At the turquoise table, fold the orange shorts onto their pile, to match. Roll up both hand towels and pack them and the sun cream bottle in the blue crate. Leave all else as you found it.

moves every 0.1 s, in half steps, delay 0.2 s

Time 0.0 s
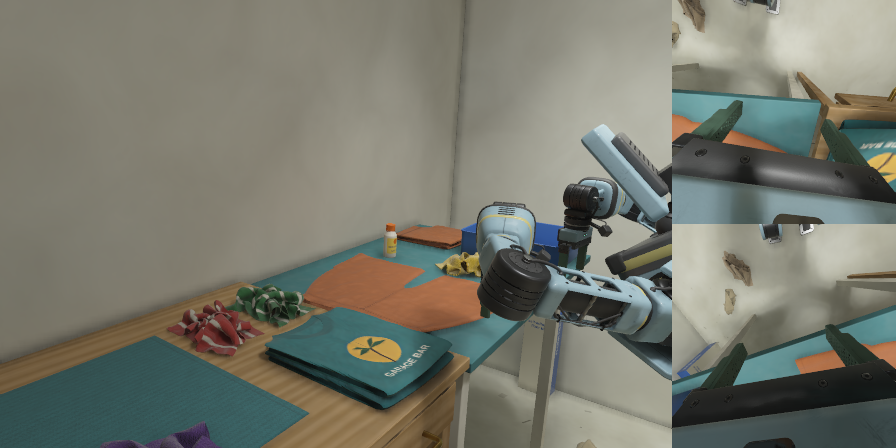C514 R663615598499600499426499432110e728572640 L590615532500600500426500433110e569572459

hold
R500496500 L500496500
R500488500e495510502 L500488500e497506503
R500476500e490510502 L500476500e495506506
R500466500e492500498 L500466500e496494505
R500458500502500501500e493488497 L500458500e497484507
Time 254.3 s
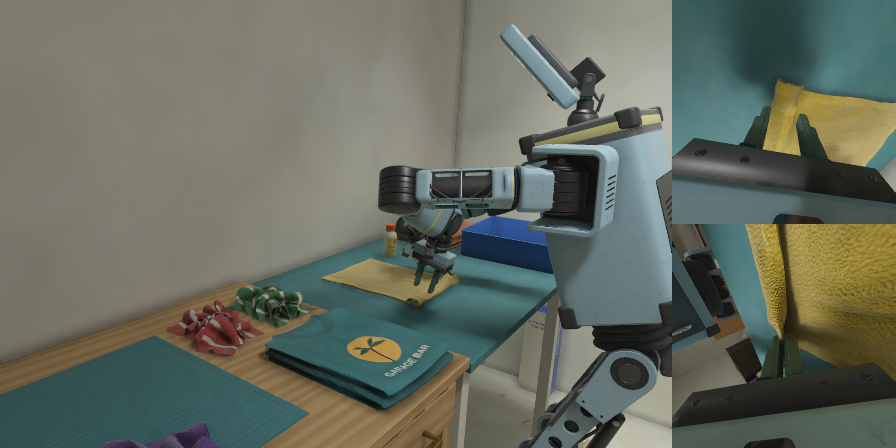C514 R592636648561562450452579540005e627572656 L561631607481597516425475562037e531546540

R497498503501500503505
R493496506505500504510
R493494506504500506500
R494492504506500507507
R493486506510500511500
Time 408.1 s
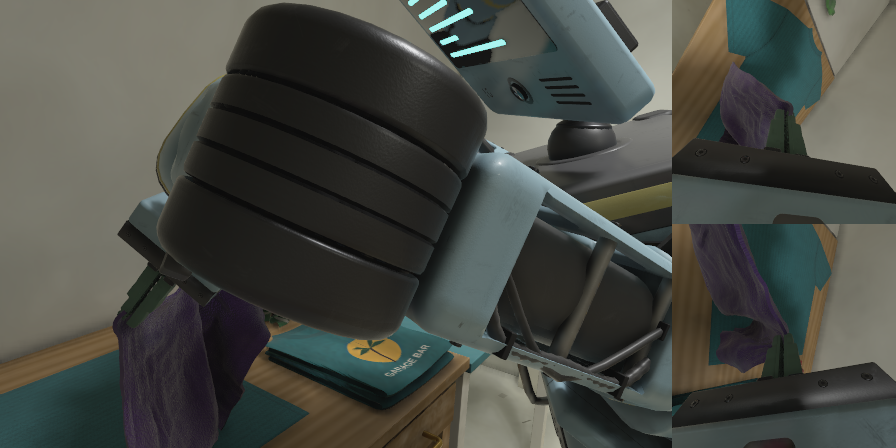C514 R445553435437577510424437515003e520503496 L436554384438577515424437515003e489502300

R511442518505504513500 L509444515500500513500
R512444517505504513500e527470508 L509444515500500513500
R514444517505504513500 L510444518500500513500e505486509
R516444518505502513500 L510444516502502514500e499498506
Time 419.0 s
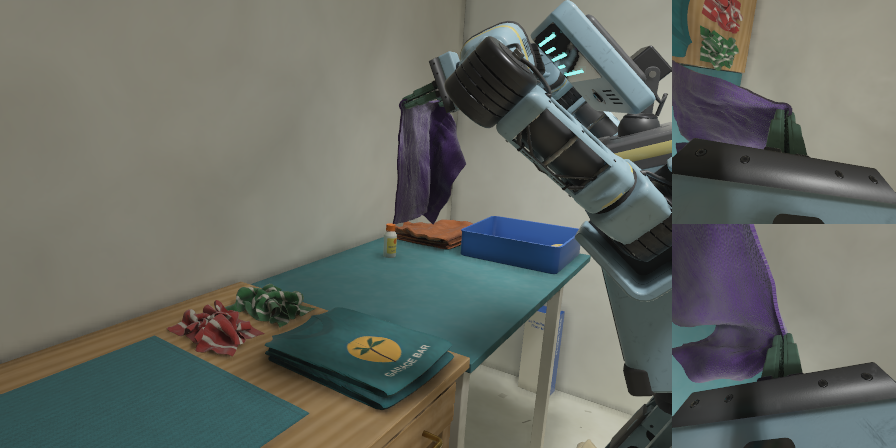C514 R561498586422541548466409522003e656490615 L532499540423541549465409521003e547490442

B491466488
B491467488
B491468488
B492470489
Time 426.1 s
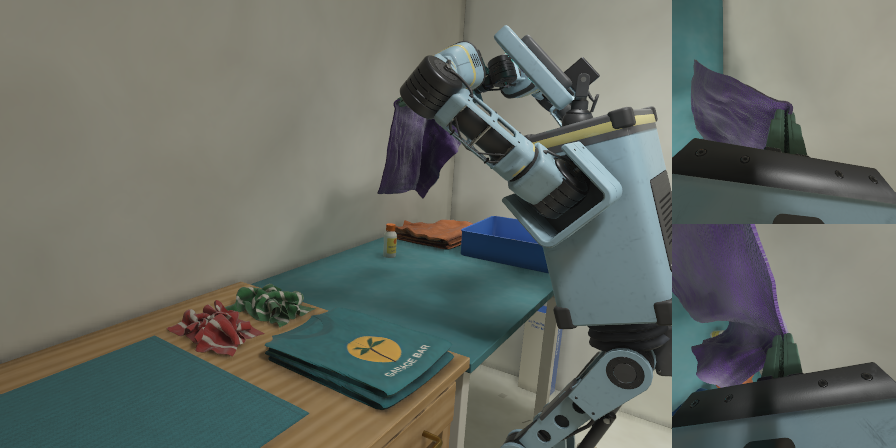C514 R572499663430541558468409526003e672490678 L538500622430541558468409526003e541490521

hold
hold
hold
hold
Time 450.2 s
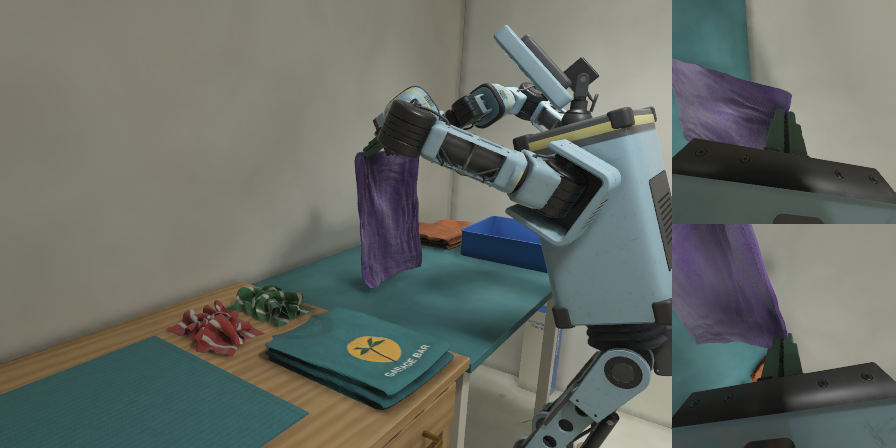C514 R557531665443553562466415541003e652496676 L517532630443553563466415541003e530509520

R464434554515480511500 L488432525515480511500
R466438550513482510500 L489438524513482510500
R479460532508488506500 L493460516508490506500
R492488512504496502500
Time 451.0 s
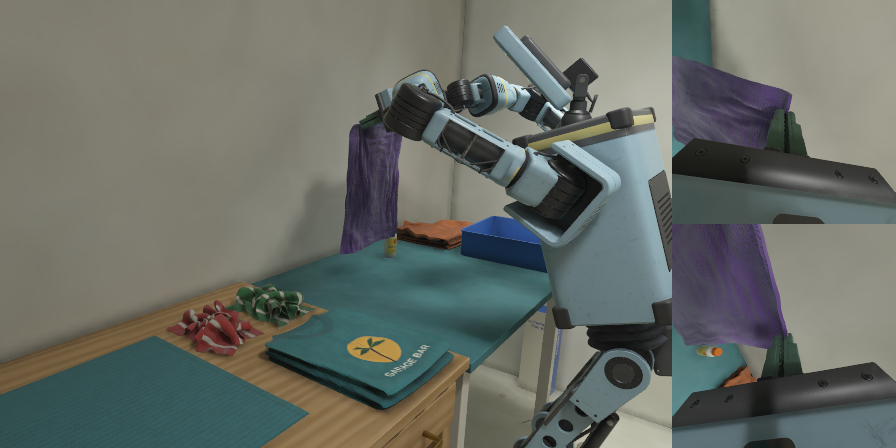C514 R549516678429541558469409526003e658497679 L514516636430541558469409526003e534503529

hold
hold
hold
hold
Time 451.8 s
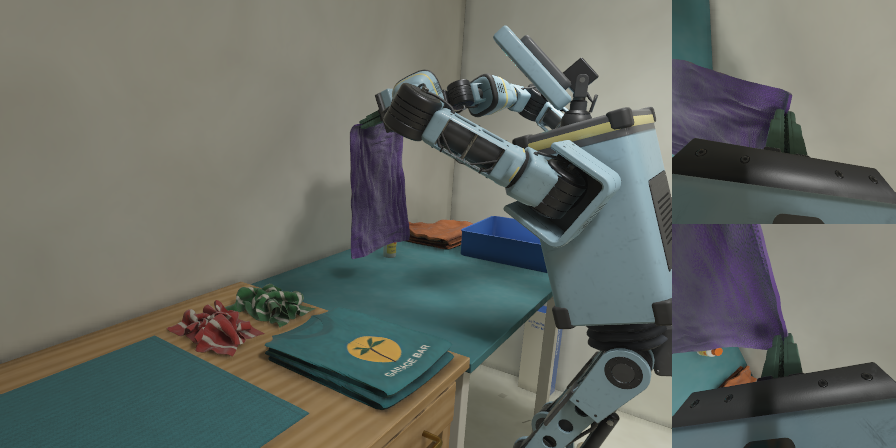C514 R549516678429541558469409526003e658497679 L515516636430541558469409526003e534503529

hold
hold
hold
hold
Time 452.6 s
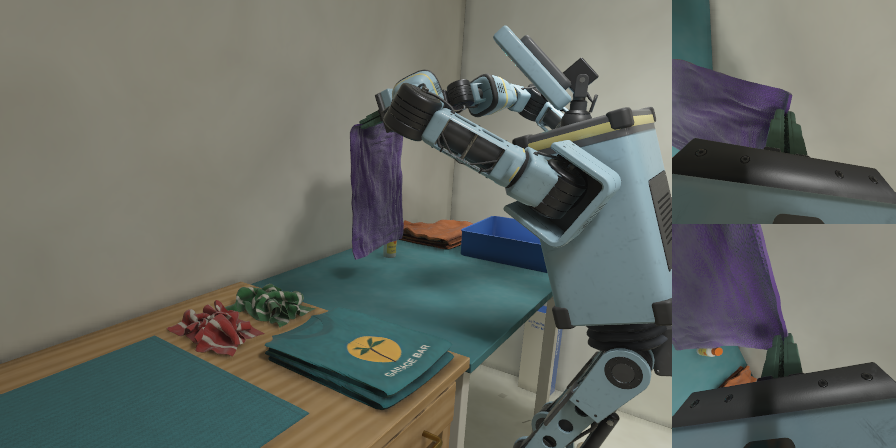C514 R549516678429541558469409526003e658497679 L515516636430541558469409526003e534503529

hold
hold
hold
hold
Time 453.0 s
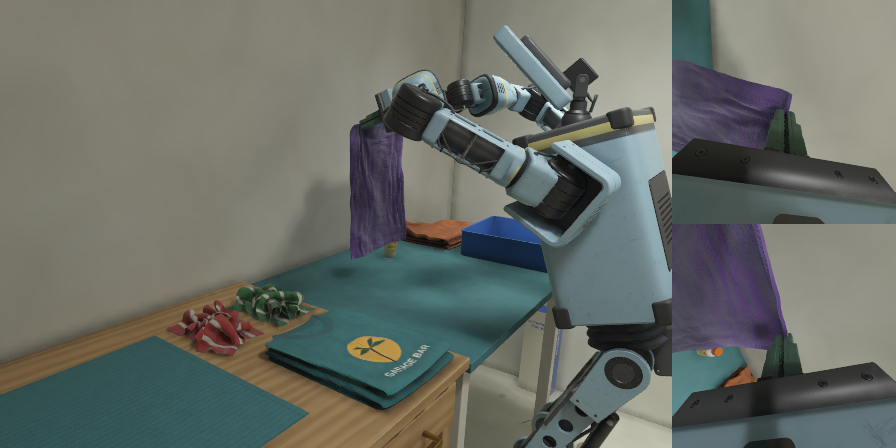C514 R549516678429541558469409526003e658497679 L515516636430541558469409526003e534503529

hold
hold
hold
hold
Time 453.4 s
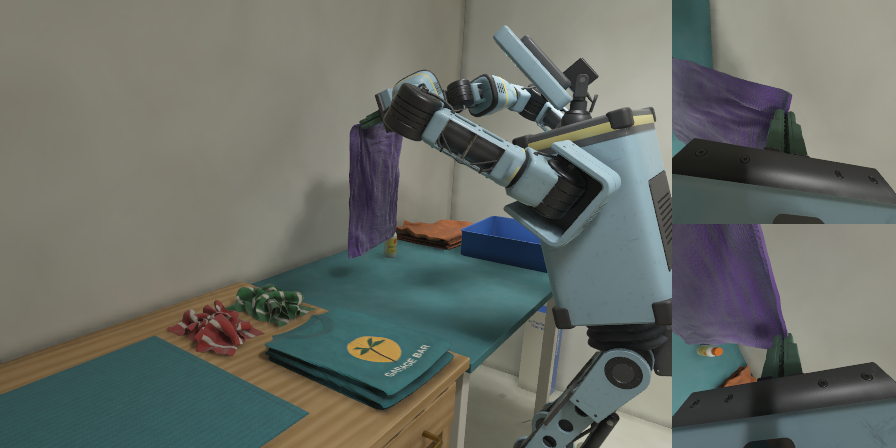C514 R549516678429541558469409526003e658497679 L515516636430541558469409526003e534503529

hold
hold
hold
hold
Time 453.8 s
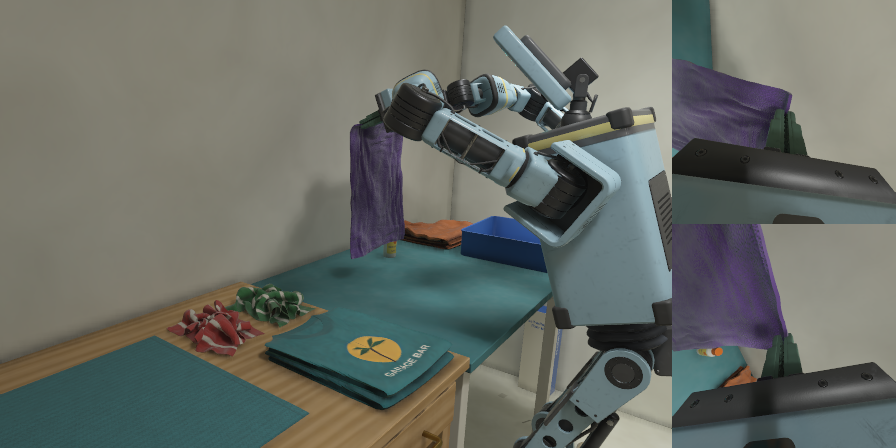C514 R549516678429541558469409526003e658497679 L515516636430541558469409526003e534503529

hold
hold
hold
hold
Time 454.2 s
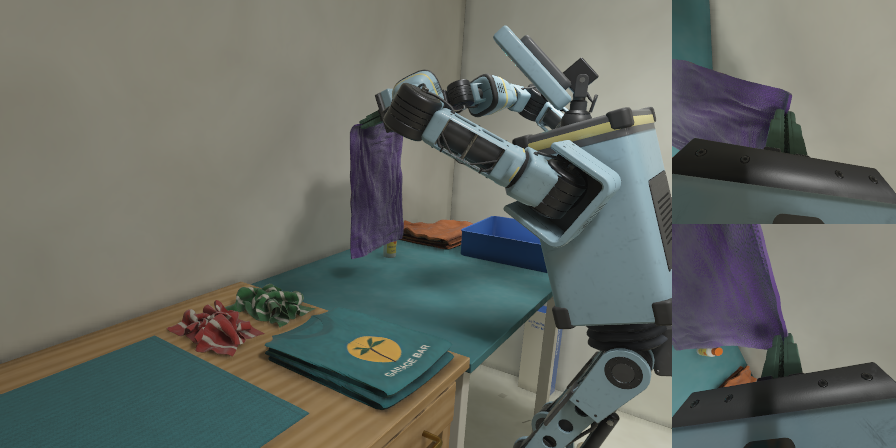C514 R549516678429541558469409526003e658497679 L515516636430541558469409526003e534503529

hold
hold
hold
hold
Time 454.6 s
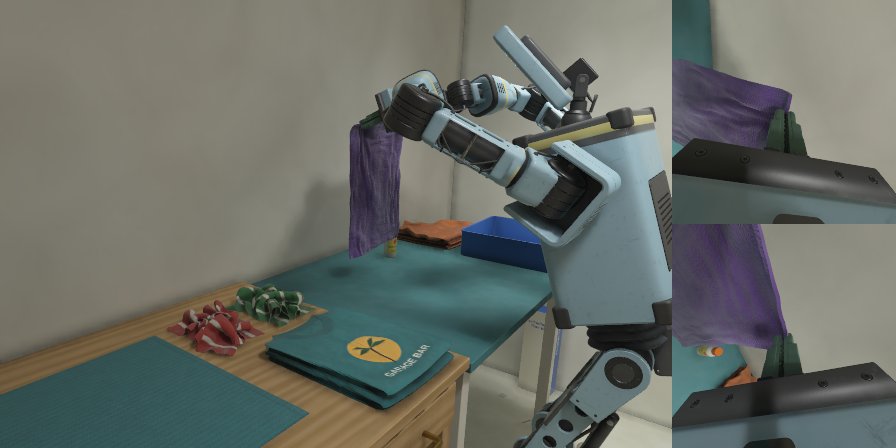C514 R549516678429541558469409526003e658497679 L515516636430541558469409526003e534503529

hold
hold
hold
hold
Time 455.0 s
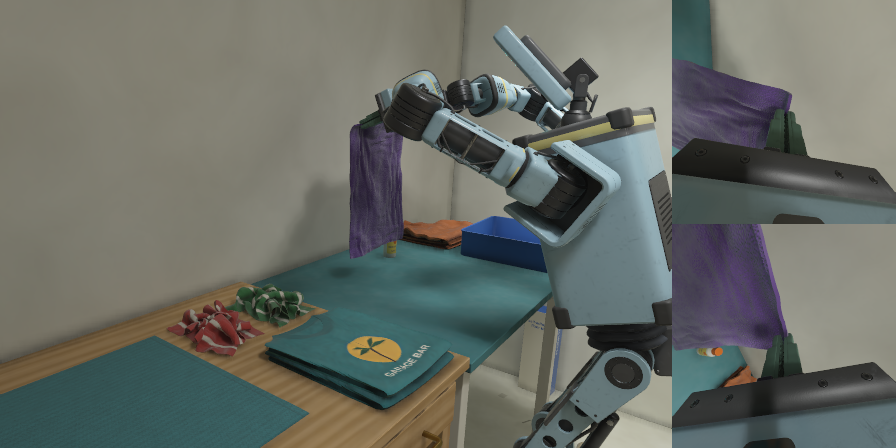C514 R549516678429541558469409526003e658497679 L515516636430541558469409526003e534503529

hold
hold
hold
hold
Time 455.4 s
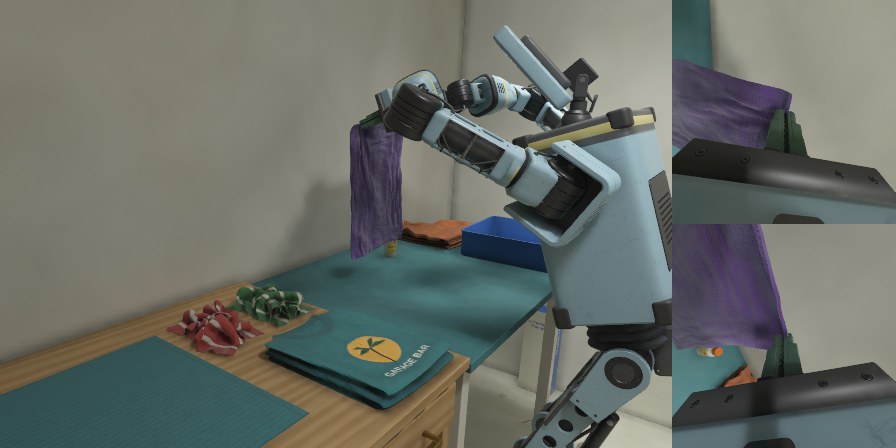C514 R549516678429541558469409526003e658497679 L515516636430541558469409526003e534503529

hold
hold
hold
hold
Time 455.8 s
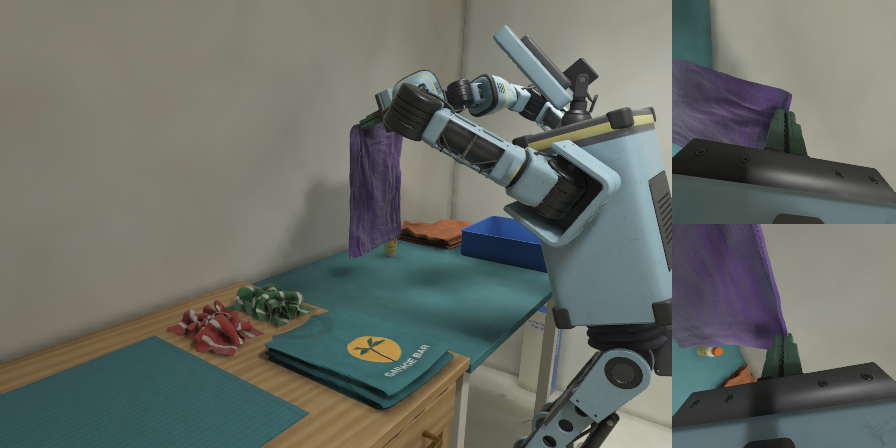C514 R549516678429541558469409526003e658497679 L515516636430541558469409526003e534503529

hold
hold
hold
hold
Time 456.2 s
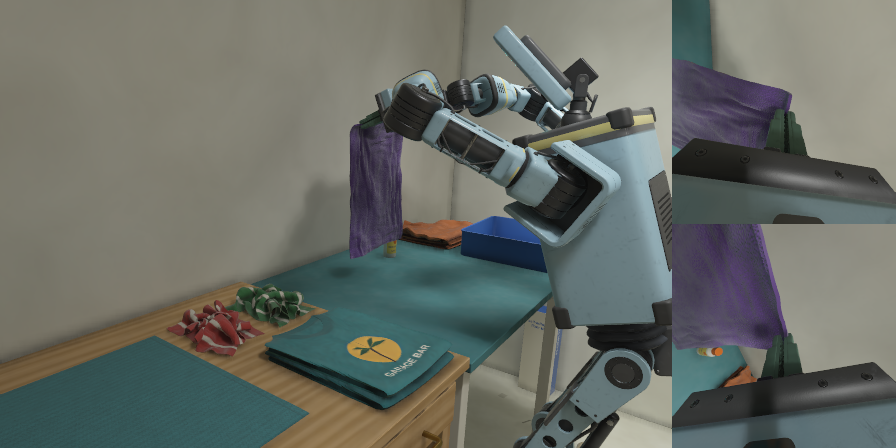C514 R549516678429541558469409526003e658497679 L515516636430541558469409526003e534503529

hold
hold
hold
hold
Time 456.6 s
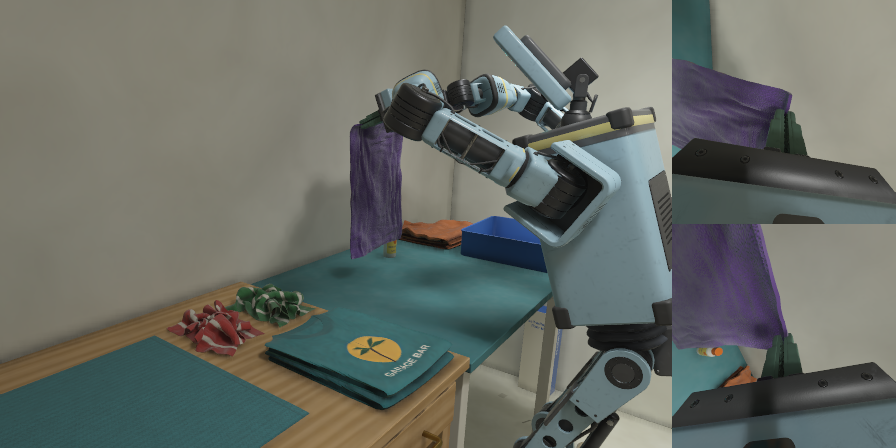C514 R549516678429541558469409526003e658497679 L515516636430541558469409526003e534503529

hold
hold
R475508521501500503500 L475508521503498503500
R449518545505500504500 L449516545505498504500
R439526556505500504500 L437524555505500504500e497522536
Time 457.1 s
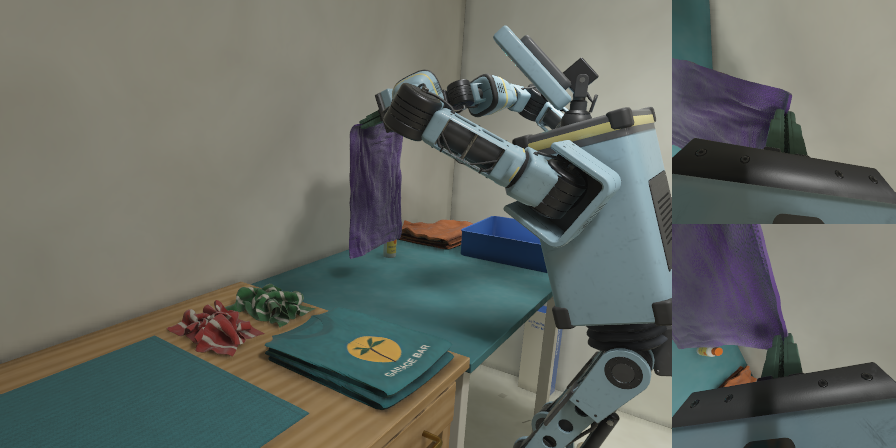C514 R549515678429540558469408526003e658497679 L514516636429540558469408526003e534503529

R443524553504500506500 L441524552504500506500e498522534
R451522546506500507500 L449522545506500507500e498520532
R455528541506500505500 L453528540506500505500
R457528537506500505500 L457528537506500505500
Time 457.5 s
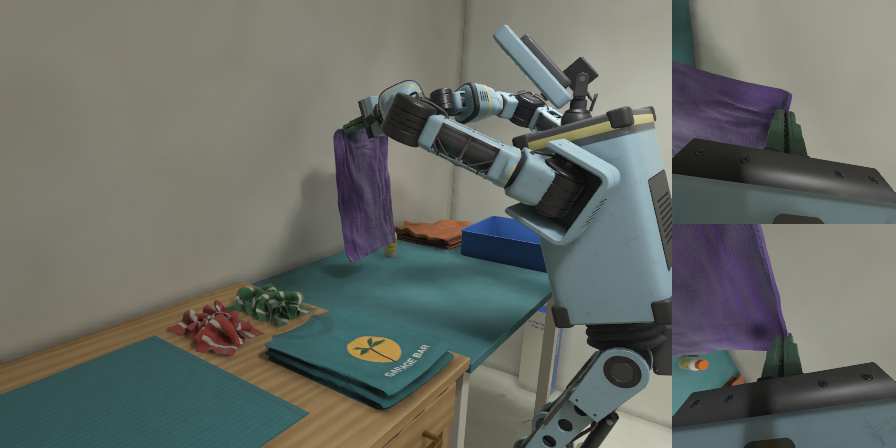C514 R536520689428536559472407523003e651502679 L502521647428536559472407523003e533507537

R459526536506500507500 L458528534504500506500
R463534534 L463532534502500505500
R467536529503500503500 L464534530503500503500
R469538525 L468538527504500502500
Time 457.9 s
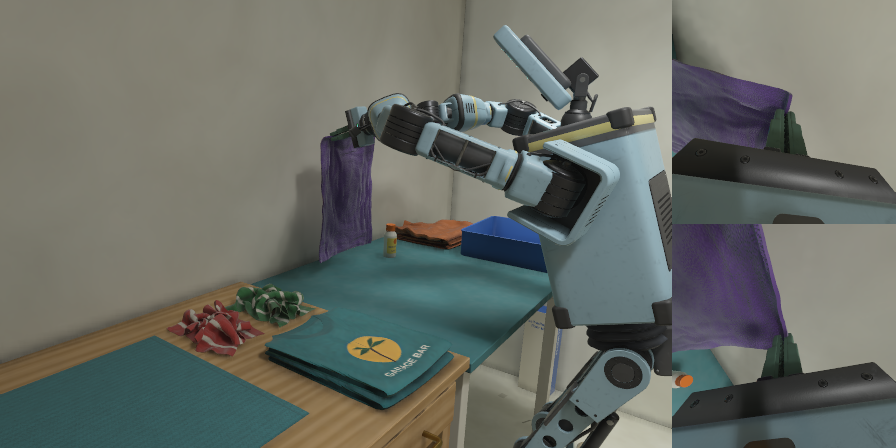C514 R526528698427531560476405520003e643511678 L492529656426531560476405520003e533514545

R471540524503500503500 L469542523504500502500
R477542520 L478542519
R487542514 L486540511501500503500
R497538503e496512500 L497538501e497514501
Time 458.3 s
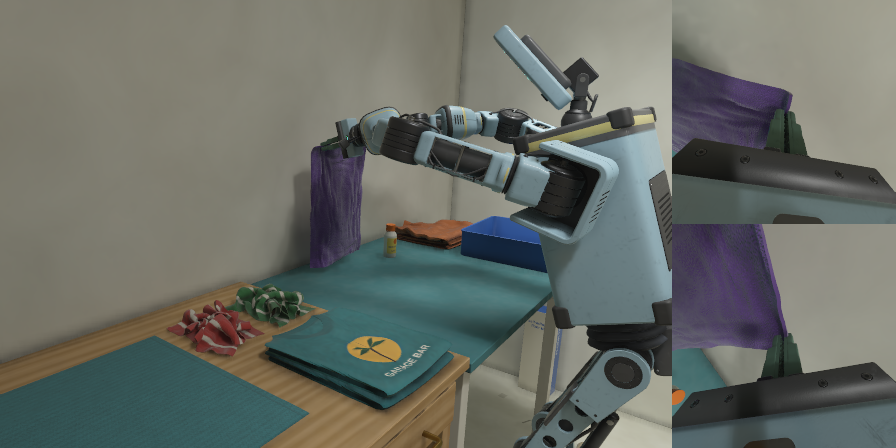C514 R520537703426529561477404519003e638518677 L485538661426529561477404518003e533521550

R508536493 L507538494498500499500
R516536485499500497500 L515536487497500497500
R521540483495500496500 L522540481497500497500
R531544477494500493500 L530544474496500494500
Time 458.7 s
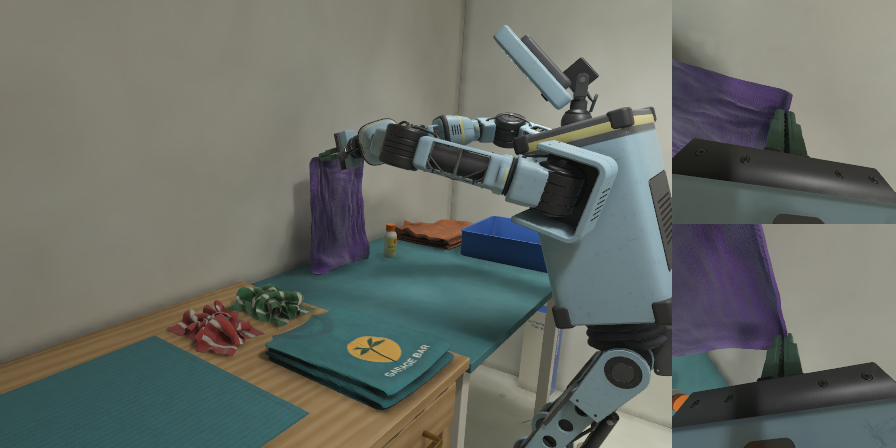C514 R520544702426529561477404519003e637520677 L486545661426530561477405519003e533523550

R541550468493500490500 L539550467493500490500
R549552461492500490500 L547552460492498490500
R552554458492500490500 L553554456492500490500e489502471
R550554457492502490500 L550554457492500490500
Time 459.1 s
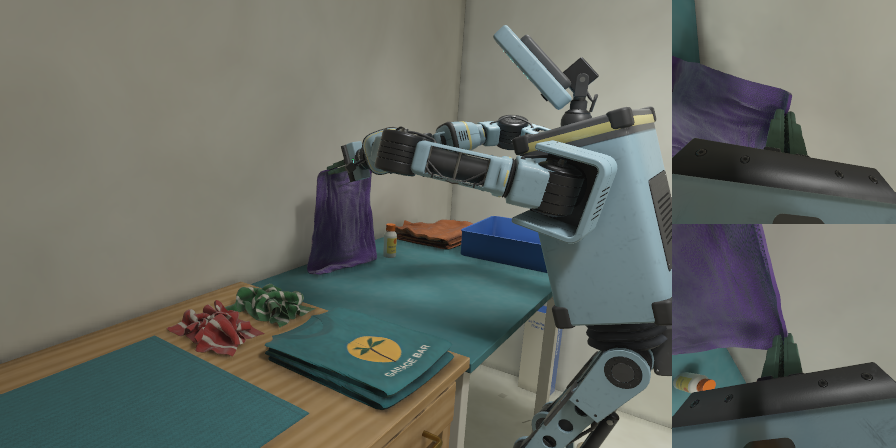C514 R527554696428536559472407523003e641521681 L493555655428536560472407523003e530526545

R547556460492502490500 L547554460490500489500
R546554462492500490500e516504509 L546556462490500489500
R546556462490500489500 L546556462492500490500
R546554462490500489500 L546554462492500490500
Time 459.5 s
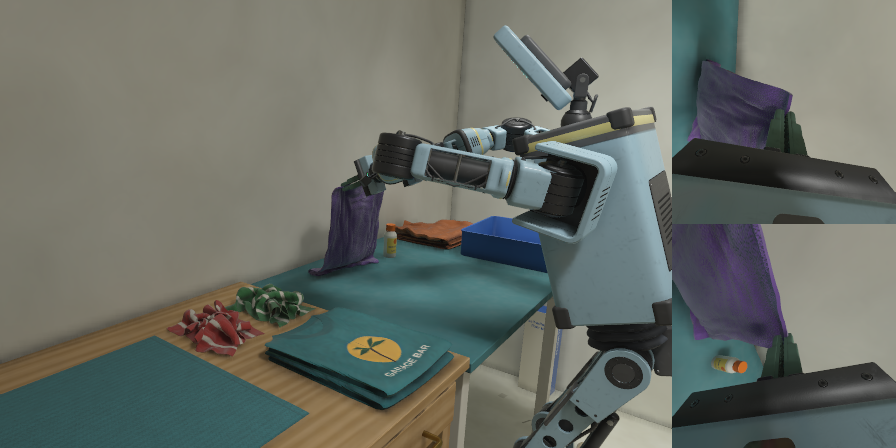C514 R538565687431545557466411528003e646523685 L504566646431545557465411529003e528527540

R546558462491500487500 L544558461490498489500
R543554463492500490500 L543554463492500490500
R543554463492500490500 L545554464492500490500
R546556462492500490500e505512504 L546554462490500489500e497512492
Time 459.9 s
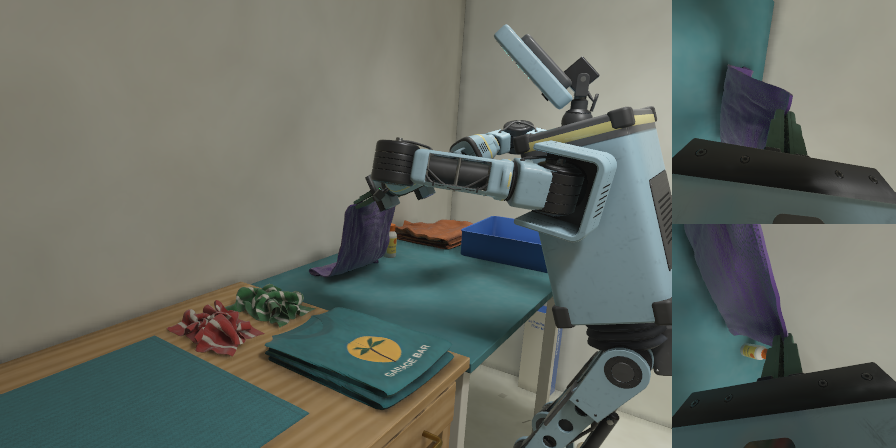C514 R548577679435554553458416534003e649526687 L514578637435554554458416534003e527530536

R545554464492500490500 L545554464489500491500e496510494
R543554463492500490500 L543556463492500490500e498516495
R543556463490500489500 L543556463492500490500
R543554463491500487500 L543552463490500489500
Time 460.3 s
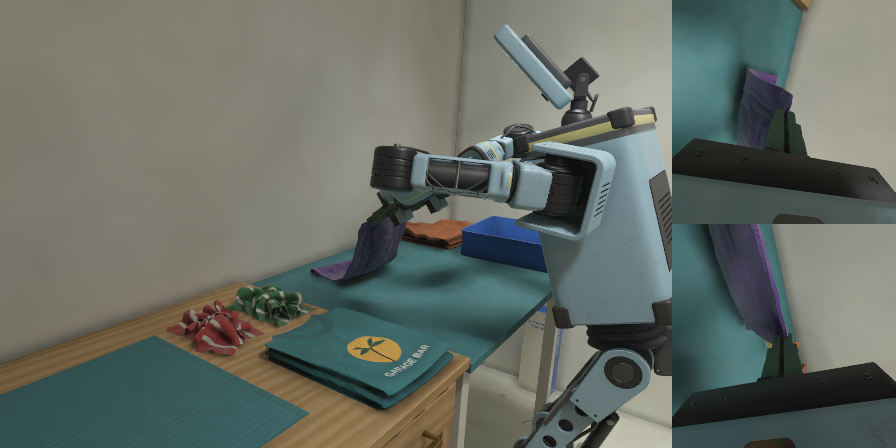C514 R558589671439562550452421539003e650529688 L524590629439562550452421540003e526534534

R546560462489500486500 L547560460487498485500
R547558460487500485500 L549558461487500485500
R549558461487500485500 L548558463487500485500
R547558460488500483500e496520500 L546558462487500485500e500520500
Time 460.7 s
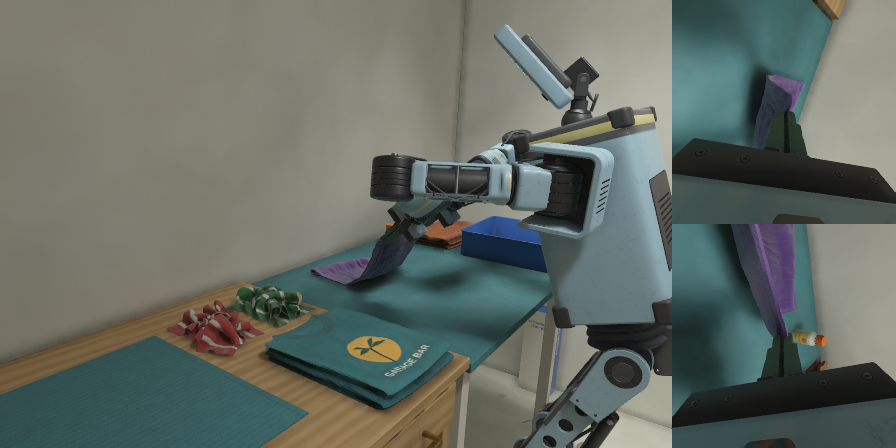C514 R569602662446572544444431546003e651535689 L535603620446572544444431546003e526540533

R547558460488500483500e495520498 L546558462487500485500e500520500
R546554462489500486500e496524498 L546554462488500483500e500522500
R543552463487500485500e498526499 L543552463488500483500e500524500
R539550467487500485500e498526499 L539550467489500486500e502524501
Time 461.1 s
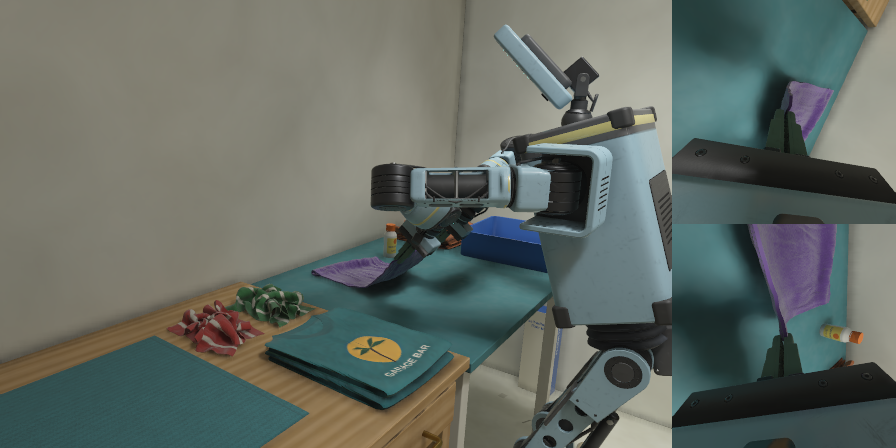C514 R580614653455581537437441551003e650540689 L545615612455581537437442552003e526545533

R536544470487500485500e499522497 L536544470489500486500
R535542472487500485500e499520497 L535540472487500485500
R532538473489500486500 L532538473487500485500
R529534476489500486500 L529534476489500486500
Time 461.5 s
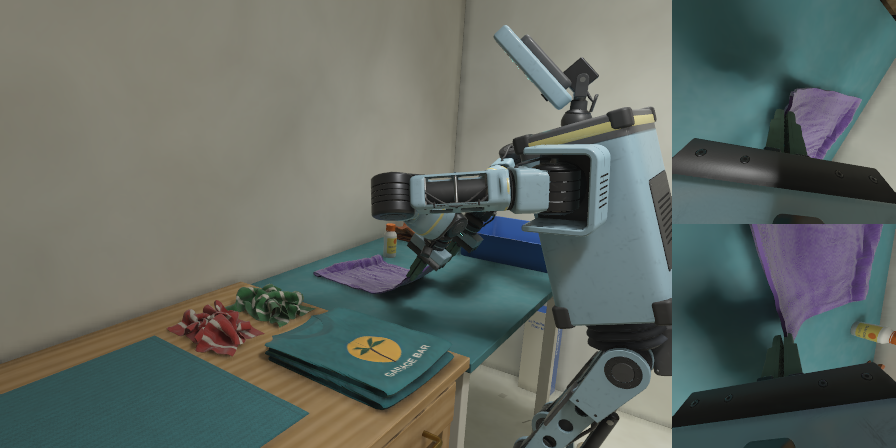C514 R587623647463588530432452556003e650544688 L552624606463588531432452556003e526549533

R528532478489500486500 L528532478489500486500
R525530479489500486500 L524530480489500486500
R522526481489500486500 L521526483489500486500
R511514490 L514514489
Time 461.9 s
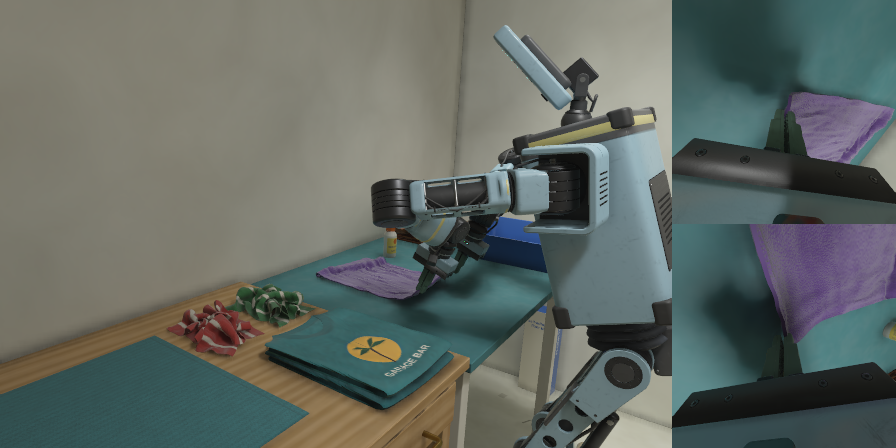C514 R594631642473594522428466560003e650549688 L559632600473594522427465560003e527553533

R503504497497500497500 L504504495497500497500
L500500500
hold
R500500500
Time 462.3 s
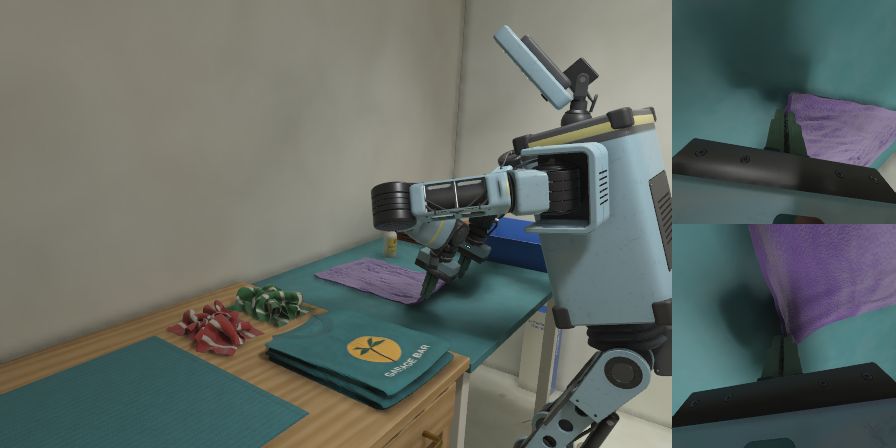C514 R595633640477596519426470561003e650550688 L561634599477596519426470561003e527554533

hold
hold
L498498499
hold
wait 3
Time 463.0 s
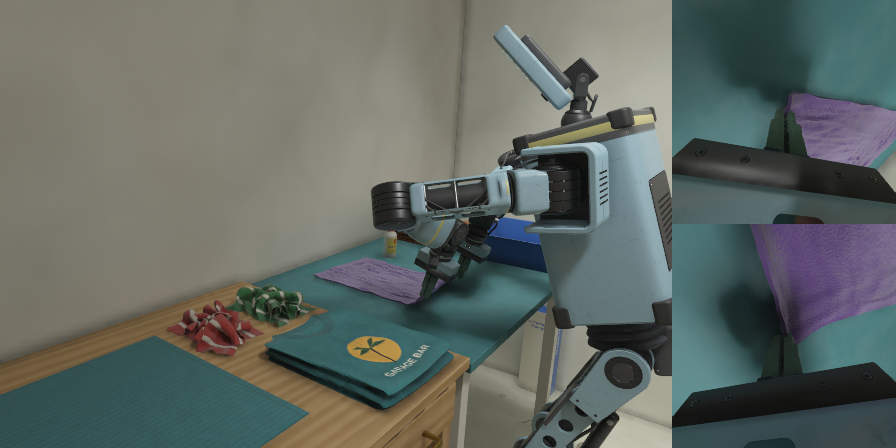C514 R595633640477595519426470561003e650550688 L561634599477595519426470561003e527554532

R524504482495500496500 L525504479496500494500
R545508464490498489500 L550508459492498490500
R550508457489498486500e500504500 L557508453489496486500e502508501
R543504465489498486500 L549506461487498485500
R532504473490496484500 L535504472487498485500
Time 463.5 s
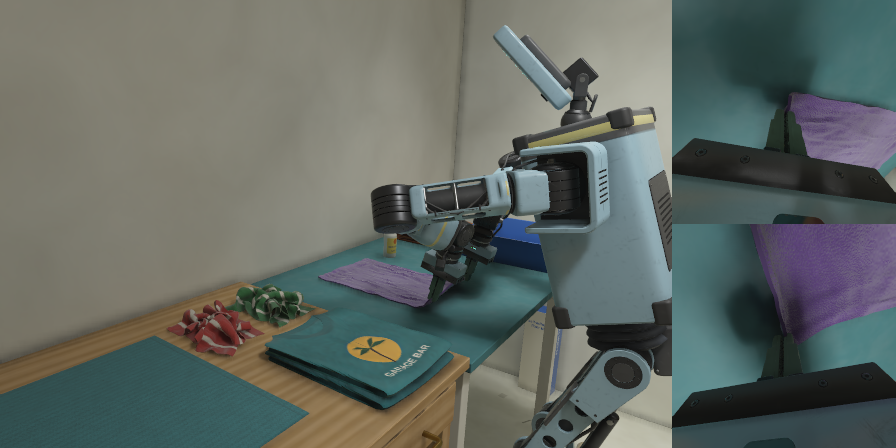C514 R603634634483598514424478561003e650551688 L569635592483598514424478561003e527556532

R522502481488496483500 L524502480487498485500
R511498490484500482500 L511498490487498481500
R503494499479502479500 L501494498485500475500
R497490503477502478500 L496490505484502473500
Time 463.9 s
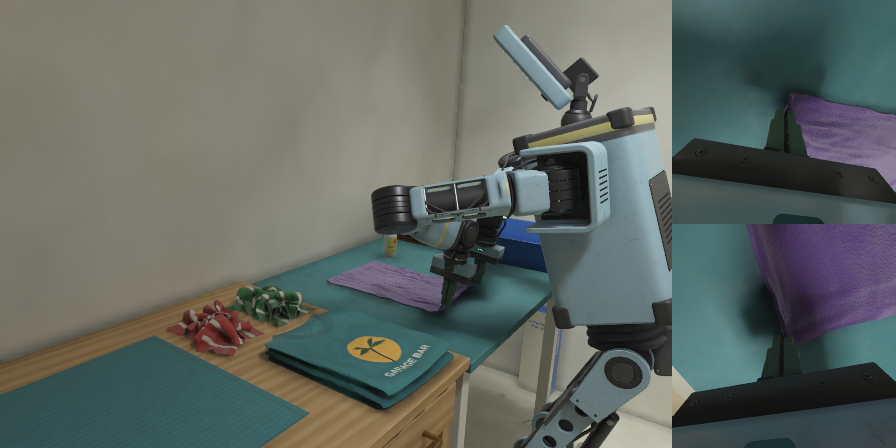C514 R608634630495600504421493561003e651551688 L574635587494600504421493561003e527556531

R490486507477502478500 L491486509483502475500
R489486510479502479500 L486486511483500475500
R486484511479502479500 L483484514484500473500
R486486511477502478500e493500497 L483486514484500473500
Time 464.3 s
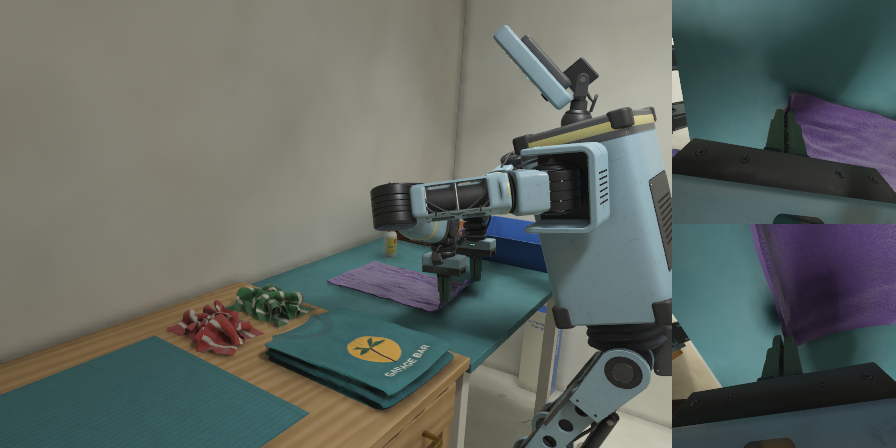C514 R606632631508599490422513562003e652550689 L573633589511599494422513561003e526554530

R483490512477502478500 L482490516485502475500
R480496515477502478500 L479496517484500473500
R478500519475504478500 L476500520482498472500e508512526
R475504521475504478500 L471504524483498470500e511516534
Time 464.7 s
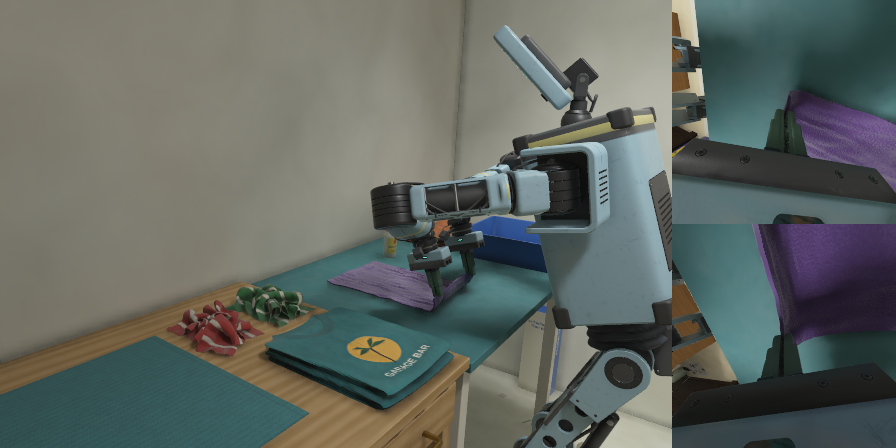C514 R603630634523594474427535559003e651551689 L569630592530594482427534559003e527554532

R471508524474504479500 L470506528485498471500
R472512522475504478500 L470512526484498473500
R472510522477504478500 L471512524484498473500
R475512521480504482500 L475514521487496476500
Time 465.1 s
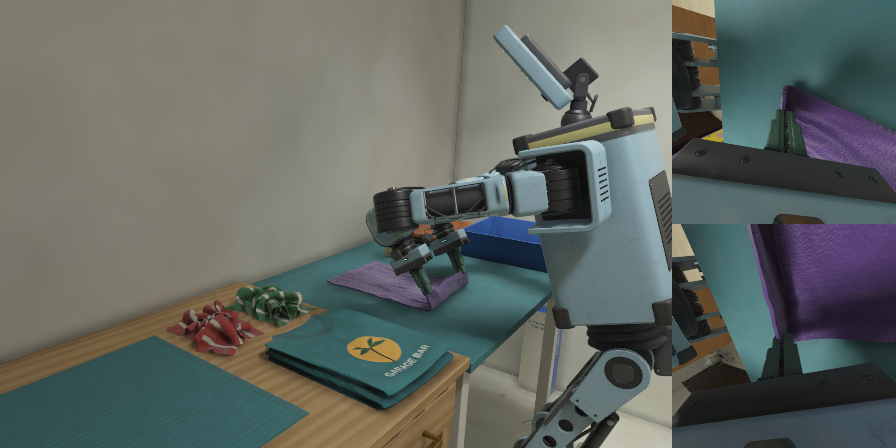C514 R597631639537582456436557552003e647557685 L563632597550582472436557552003e529558539

R477518520483504488500 L476518520490496482500
R479522517487502490500 L478522519491498487500
R482522516490502489500 L482522516492498488500
R490514508 L490514508495498491500
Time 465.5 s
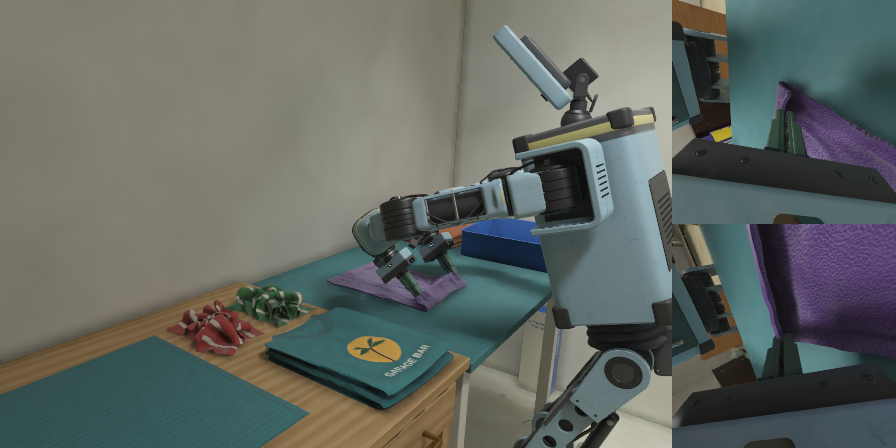C514 R592635643546569444446572544003e637566676 L557636602564569465446572544003e536567551

R497506503 L495506502
R500500500500500500500
hold
hold
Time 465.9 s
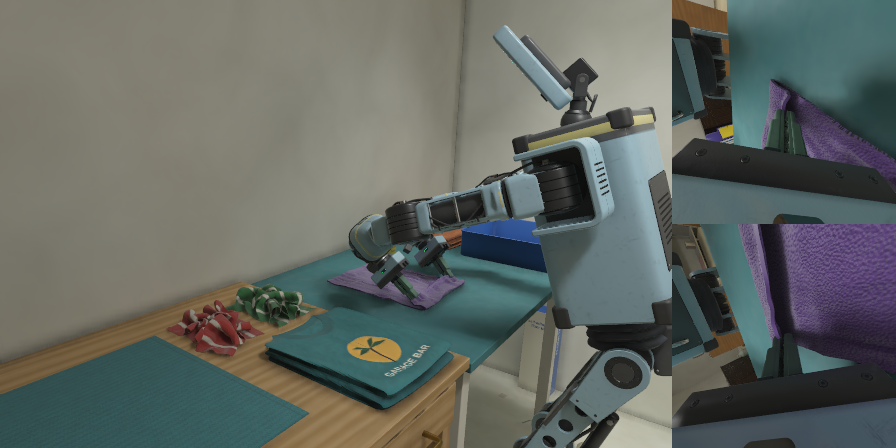C514 R590637644548566442449575542003e634568672 L556637603567565465449575542003e539569555

hold
R499500502502500501510 L500498500501500503510
R499498502501500503515 L500496500501500503515
R499494502503500503500 L497494501503500503500
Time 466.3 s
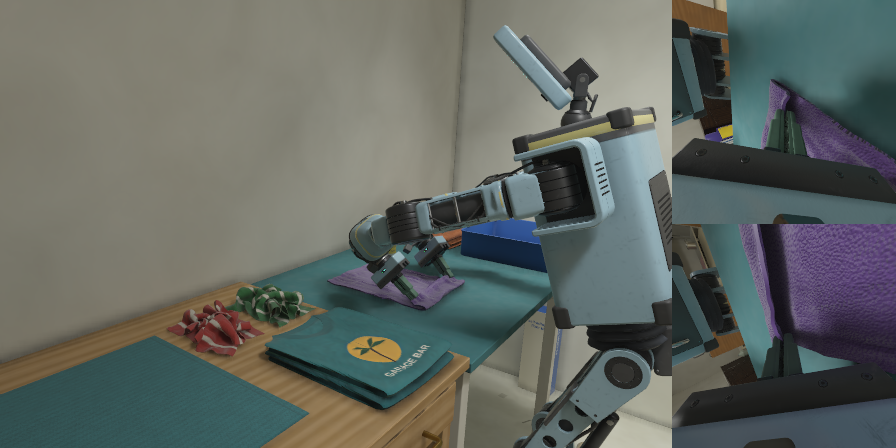C514 R590637644548566442449575542009e634568672 L556638603566566465448574542009e538569555

R497492503503500503503 L497492503503500503503
R492486507504500506500 L492488507506500505500
R489482510507502510503 L489484510508498506503
R485480513508502512500 L486478511509498509500
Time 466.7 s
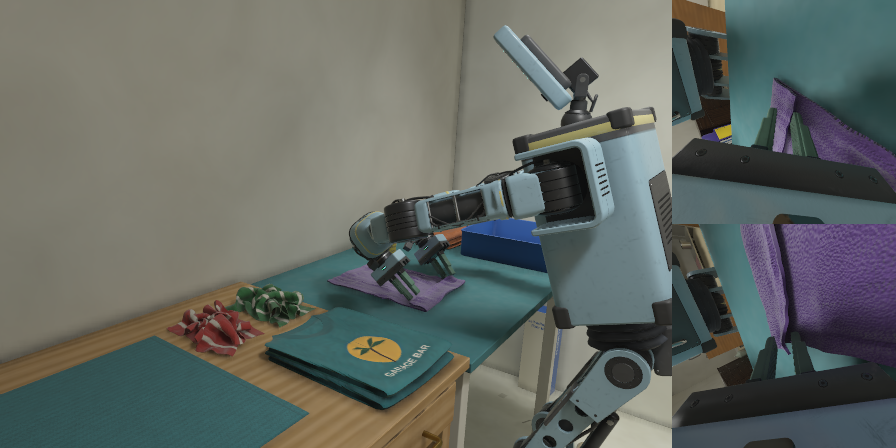C514 R589635645545569443446572544021e635566674 L555636604564569467446572544021e537567553

R484480510508502512505 L486478511510498511505e485472484
R488482501513502519500 L496482509517498516500e478466470
R491486491521502527504 L506488507522498523504
R495490482523500531500 L517490506526500530500
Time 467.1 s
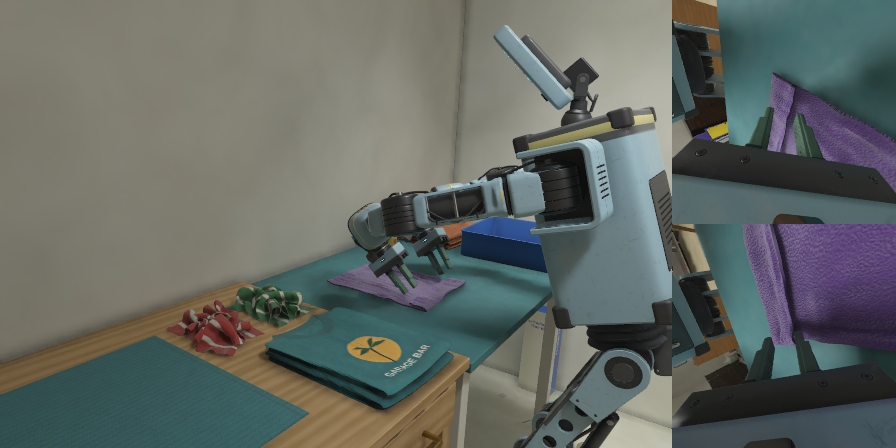C514 R586631647539575447441565549029e637562677 L552632606560575472441565548029e535563551

R496492474523500531505 L525490507526500530505
R499490469523502531500 L530490507525500527500
R500492467523502531504 L531492505525498527504
R504496471522500530500 L530496501527498528500
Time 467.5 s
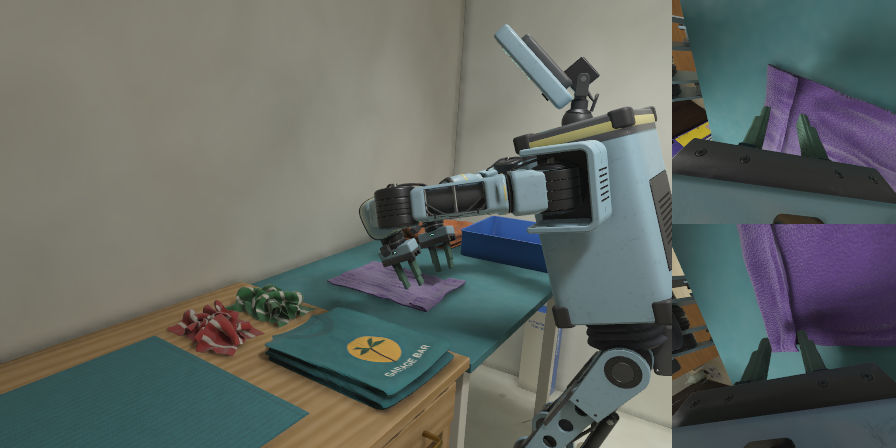C514 R585629643519590461429541558038e645555684 L556630608542590488430541558038e530557541

R505498474522500530500e518470515 L527498499527500528500e488476473
R509500480521500527500 L522500495523500526500
R511502485520500524503 L517502492520500524503
R512506488520500523500 L514506489519500522500
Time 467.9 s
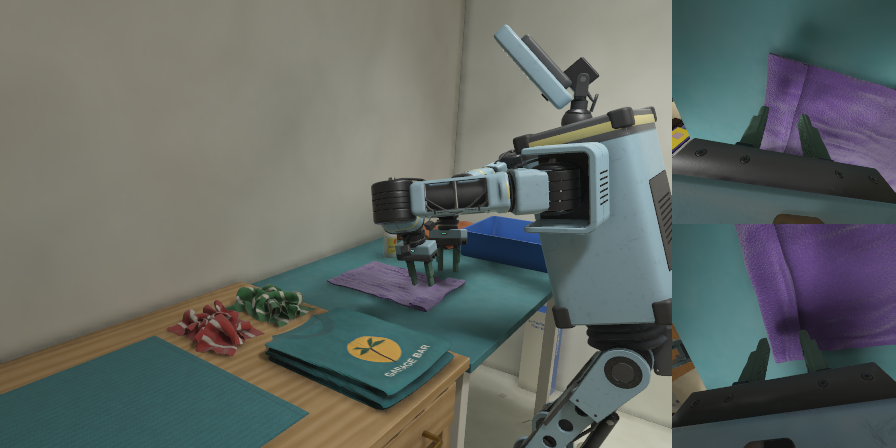C514 R586628637498597476423514563042e650549688 L562629608523597507424514563042e527552534

R513508486520500523500 L514508489519500522500
R515512487520500523500 L515512487518500524500
R517514488519500522503 L515514487518500524503
R518516490519500522500 L514516484520500524500
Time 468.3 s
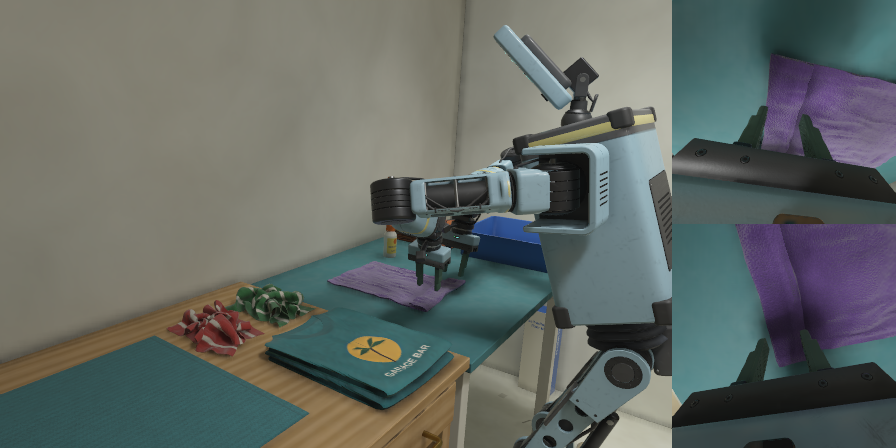C514 R590629633479597492423489563045e652547689 L566630605504597522423489563045e526551530

R517516492519500522500 L514516484519500522500
R510510493511500514500 L509510491512500512500
R503504497504500506500 L503504499505500504500
hold
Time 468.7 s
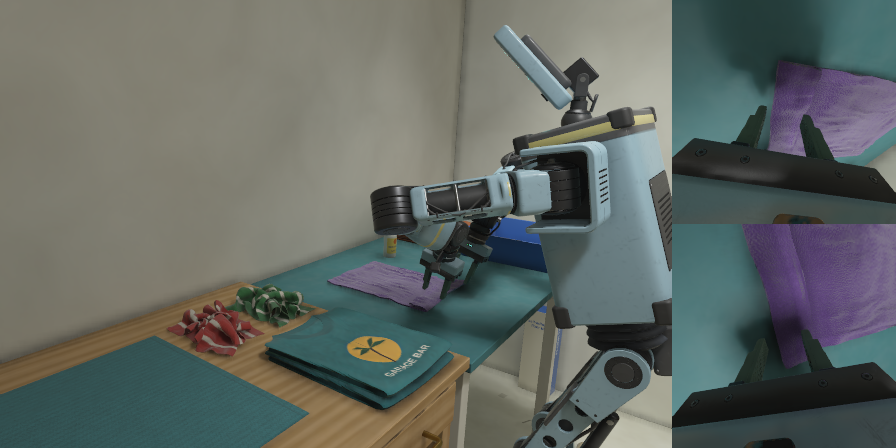C514 R593632631466594502426472561048e653551689 L569633602491594533426471561048e526555528

hold
R493510501496500494497 L494510495495500496497
R488518501492500490495 L488518492492500490495
R489520499490500489500e487496494 L487520494489500486500e499490497
